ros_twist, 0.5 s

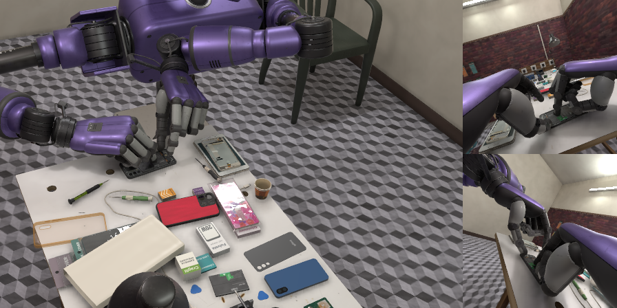R 605 -369 21, 20 60 -77, 47 64 61, 0, tips 37 77 141, 29 89 219, 11 76 130, -18 70 116, -39 68 105. L 603 -307 52, 45 -37 -81, -88 -5 -47, 37, tips 28 -38 218, 36 -127 220, 3 -75 129, -17 -70 116, -38 -68 104. Camera 1810 -852 1126, -65 42 -64, 48 87 8

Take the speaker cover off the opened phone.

right_twist: {linear: {x: 0.000, y: 0.000, z: 0.000}, angular: {x: 0.00, y: 0.00, z: 0.00}}
right_gripper: {position: 0.000}
right_thumb: {thumb_x: 0.000, thumb_y: 0.000, thumb_z: 0.000}
right_index: {index_x: 0.000, index_y: 0.000, index_z: 0.000}
right_middle: {middle_x: 0.000, middle_y: 0.000, middle_z: 0.000}
right_ring: {ring_x: 0.000, ring_y: 0.000, ring_z: 0.000}
right_little: {little_x: 0.000, little_y: 0.000, little_z: 0.000}
left_twist: {linear: {x: -0.005, y: 0.000, z: 0.003}, angular: {x: 0.01, y: -0.07, z: 0.01}}
left_gripper: {position: 0.033}
left_thumb: {thumb_x: -0.001, thumb_y: 0.008, thumb_z: 0.001}
left_index: {index_x: 0.000, index_y: 0.000, index_z: 0.000}
left_middle: {middle_x: 0.000, middle_y: 0.000, middle_z: 0.000}
left_ring: {ring_x: -0.002, ring_y: 0.000, ring_z: 0.000}
left_little: {little_x: 0.000, little_y: 0.000, little_z: 0.000}
